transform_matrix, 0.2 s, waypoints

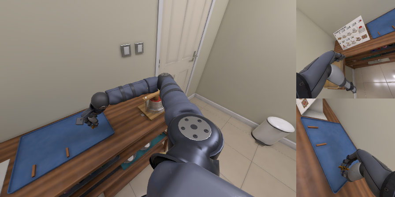R 530 -204 980, 1 0 -100, 98 21 1, 9, tips 15 33 124, 24 57 126, 6 57 125, -10 43 56, -22 42 51. L 310 461 1235, 0 0 -100, -100 0 0, 96, tips 15 12 123, 21 -106 124, 4 -106 125, -13 -107 122, -28 -104 102. Base. Head -59 39. Camera 95 -73 1440, 41 -67 -63, -85 -52 0
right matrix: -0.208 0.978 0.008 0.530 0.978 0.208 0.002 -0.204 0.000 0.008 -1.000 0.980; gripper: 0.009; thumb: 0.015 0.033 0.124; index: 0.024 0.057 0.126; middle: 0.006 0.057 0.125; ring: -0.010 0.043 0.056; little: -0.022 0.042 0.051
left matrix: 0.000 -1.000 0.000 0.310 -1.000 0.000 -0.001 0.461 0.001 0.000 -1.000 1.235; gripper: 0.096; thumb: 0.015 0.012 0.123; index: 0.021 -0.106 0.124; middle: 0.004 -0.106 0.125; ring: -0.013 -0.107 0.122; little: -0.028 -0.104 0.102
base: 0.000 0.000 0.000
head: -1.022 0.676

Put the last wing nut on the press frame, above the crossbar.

right matrix: -0.201 0.980 0.003 0.511 0.980 0.201 -0.001 -0.253 -0.001 0.002 -1.000 0.993; gripper: 0.000; thumb: 0.018 0.046 0.119; index: 0.022 0.047 0.123; middle: 0.006 0.052 0.123; little: -0.021 0.041 0.052
left matrix: 0.000 -1.000 0.000 0.310 -1.000 0.000 0.000 0.461 0.000 0.000 -1.000 1.235
